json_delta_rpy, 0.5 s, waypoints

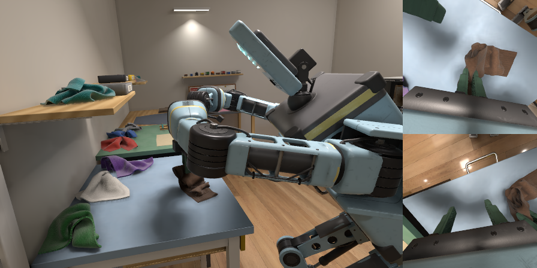R 500 -174 854, 0 0 -100, -17 99 0, 67. L 538 -34 834, 5 -7 -100, -51 85 -9, 9. Base. Camera 394 734 1162, 11 -96 -25, -99 -10 -5

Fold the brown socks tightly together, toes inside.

{"right": {"position": {"x": 0.1, "y": -0.4, "z": 0.4}, "rotation": {"roll": -0.3, "pitch": -0.1, "yaw": -0.1}}, "left": {"position": {"x": -21.9, "y": 27.4, "z": 6.8}, "rotation": {"roll": -9.4, "pitch": -5.2, "yaw": 8.4}, "grip": 0.04}}
